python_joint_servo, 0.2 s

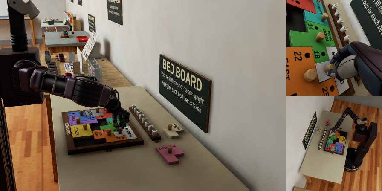R joints 90 56 -113 125 50 -44 44, 434 -115 55, -1 -5 -100, 75 66 -4, 12, tips 12 29 105, 17 53 104, 2 53 104, -8 34 55, -18 33 50. Torso joints 627. Base. Camera 140 -1391 641, 29 90 -32, 95 -30 0
arm.servo_j([1.577, 0.970, -1.979, 2.180, 0.873, -0.765, 0.770])
arm.gripper.move(0.012)
arm.move_thumb(0.012, 0.029, 0.105)
arm.move_index(0.017, 0.053, 0.104)
arm.move_middle(0.002, 0.053, 0.104)
arm.move_ring(-0.008, 0.034, 0.055)
arm.move_little(-0.018, 0.033, 0.050)
torso.move(0.627)
base.move(0.000, 0.000, 0.000)

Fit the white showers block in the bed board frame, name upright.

arm.gripper.move(0.014)
arm.move_thumb(0.012, 0.027, 0.105)
arm.move_index(0.017, 0.055, 0.104)
arm.move_middle(0.002, 0.055, 0.104)
arm.move_little(-0.018, 0.033, 0.049)
